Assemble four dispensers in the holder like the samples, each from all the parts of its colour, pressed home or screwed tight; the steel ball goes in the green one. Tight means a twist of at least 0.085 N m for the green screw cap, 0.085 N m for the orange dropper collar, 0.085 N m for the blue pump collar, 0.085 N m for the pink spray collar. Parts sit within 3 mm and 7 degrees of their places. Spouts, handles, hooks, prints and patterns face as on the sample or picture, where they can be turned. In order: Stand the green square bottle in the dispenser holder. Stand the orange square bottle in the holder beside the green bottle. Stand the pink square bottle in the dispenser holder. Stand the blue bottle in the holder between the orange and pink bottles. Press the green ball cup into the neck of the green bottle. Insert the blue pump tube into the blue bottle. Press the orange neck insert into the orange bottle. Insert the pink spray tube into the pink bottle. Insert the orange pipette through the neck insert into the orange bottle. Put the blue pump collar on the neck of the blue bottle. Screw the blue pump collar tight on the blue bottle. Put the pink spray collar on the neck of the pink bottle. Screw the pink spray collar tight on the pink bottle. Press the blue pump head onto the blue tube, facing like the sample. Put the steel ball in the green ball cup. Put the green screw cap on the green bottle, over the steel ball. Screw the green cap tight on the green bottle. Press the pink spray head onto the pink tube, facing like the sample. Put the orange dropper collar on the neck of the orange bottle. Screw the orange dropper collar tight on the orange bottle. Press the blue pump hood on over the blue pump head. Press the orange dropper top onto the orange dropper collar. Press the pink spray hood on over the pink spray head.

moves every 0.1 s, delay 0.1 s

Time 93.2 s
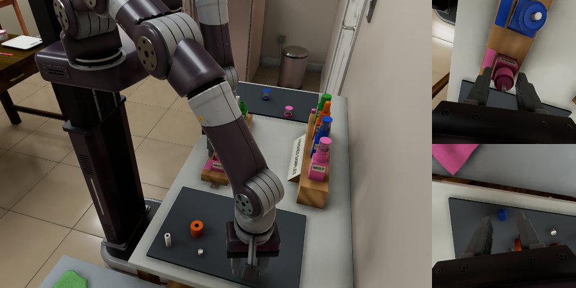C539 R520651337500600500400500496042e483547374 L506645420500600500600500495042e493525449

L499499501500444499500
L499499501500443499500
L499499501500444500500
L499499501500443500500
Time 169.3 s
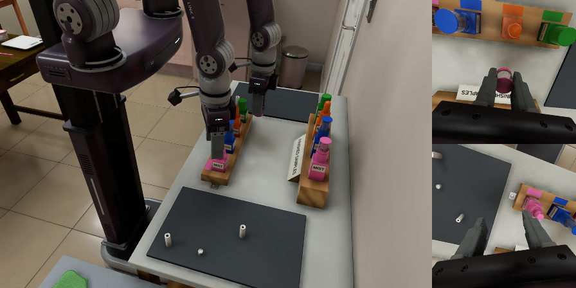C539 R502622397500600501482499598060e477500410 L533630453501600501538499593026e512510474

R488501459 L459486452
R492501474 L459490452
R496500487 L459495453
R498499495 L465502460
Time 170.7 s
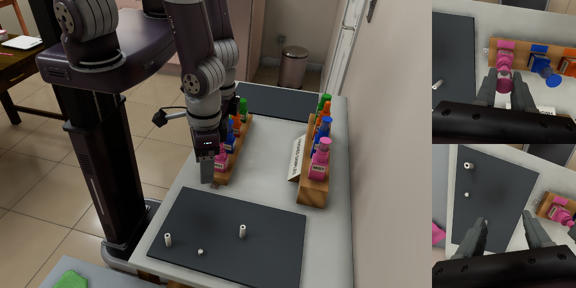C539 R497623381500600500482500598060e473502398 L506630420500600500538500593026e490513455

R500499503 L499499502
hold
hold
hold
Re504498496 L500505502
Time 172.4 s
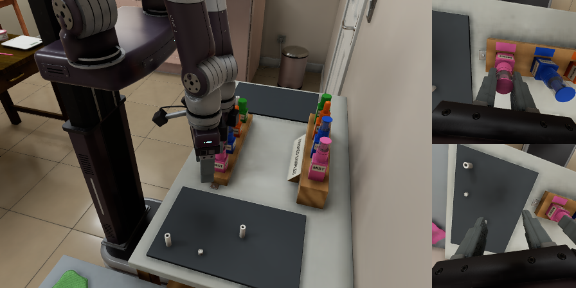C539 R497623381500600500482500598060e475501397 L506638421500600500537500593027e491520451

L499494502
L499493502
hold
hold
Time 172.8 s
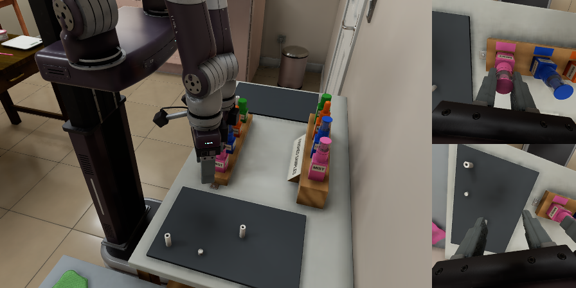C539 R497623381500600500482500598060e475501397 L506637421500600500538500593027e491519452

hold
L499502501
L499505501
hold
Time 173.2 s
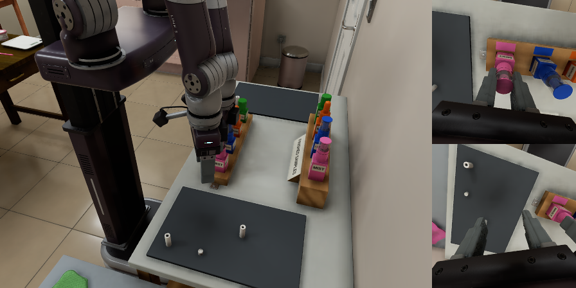C539 R497623381500600500482500598060e475501397 L506637421500600500537500593027e491519452

hold
hold
L499500502500500500533
hold
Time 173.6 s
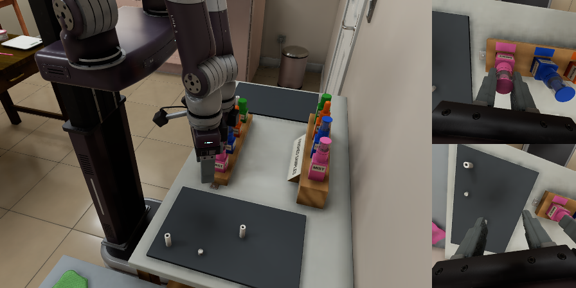C539 R497623381500600500482500598060e475501397 L506638421500600500537500593027e491520452

hold
hold
L500497500
L500491501
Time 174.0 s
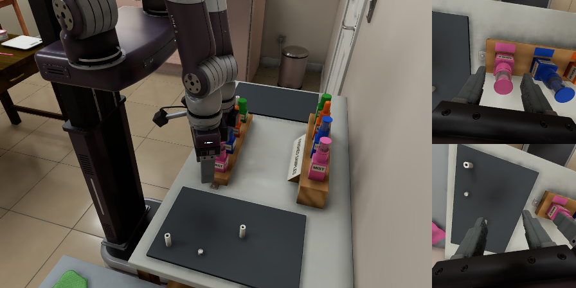C539 R497623381500600500482500598060e475501397 L506639421500600500537500593060e491520452

L499484502
L499475503
L501469508
L506474525
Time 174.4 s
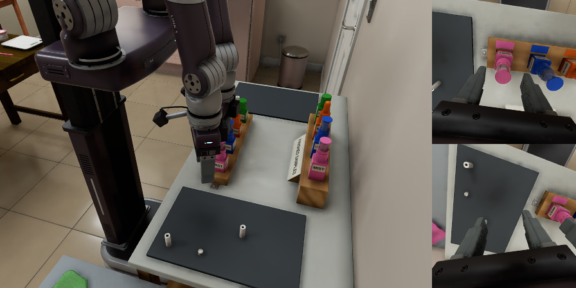C539 R497623381500600500482500598060e475501397 L506630421500600500537500593060e490514454

L511482543
L515487552
L515491555
L515492558
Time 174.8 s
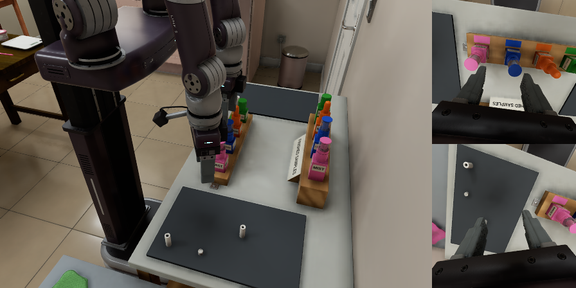C539 R497623381500600500482500598060e475501397 L511622440500600499538501593060e494503464

L515492558
L515492557
L515492558
L515492558
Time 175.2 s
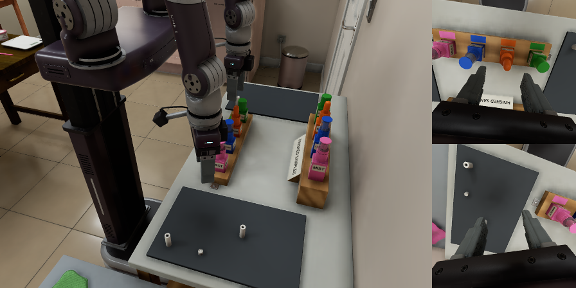C539 R497623381500600500482500598060e475501397 L519619464500600499538501593060e501496478

L514492556
L512493548
L509495538
L506497524
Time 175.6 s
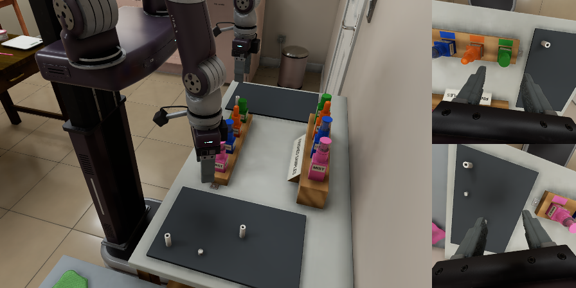C539 R497623381500600500482500598060e475501397 L525616486500600499537501593060e506492494

L503498512
L501499506
hold
L499499501
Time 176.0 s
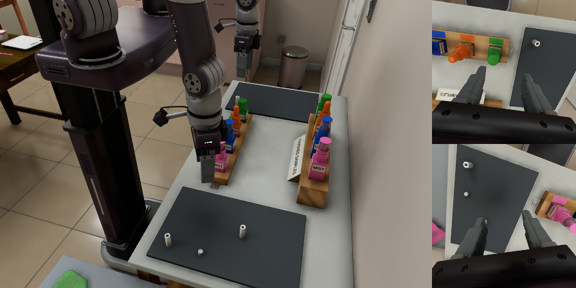C539 R497623381500600500482500598060e475501397 L526615490500600500537500593060e507491498

hold
hold
R499499501
hold
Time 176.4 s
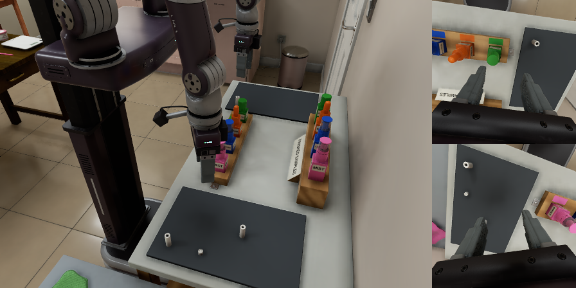C539 R497623381500600500482500598060e475501397 L526615490500600500537500593060e507491498

hold
hold
hold
hold
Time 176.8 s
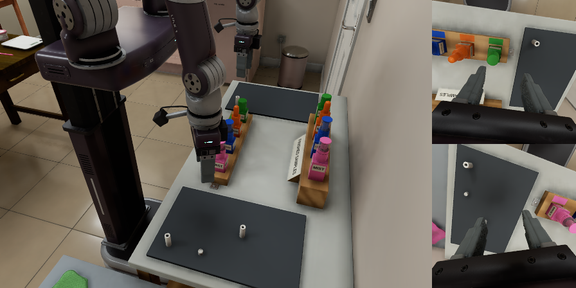C539 R497623381500600500482500598060e475501397 L526615490500600500537500593060e507491498

hold
hold
hold
hold
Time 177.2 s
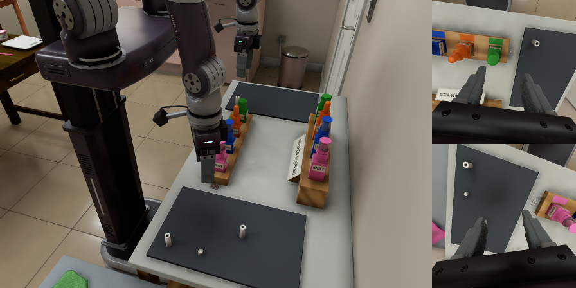C539 R497623381500600500482500598060e475501397 L526615490500600500537500593060e507491498

done
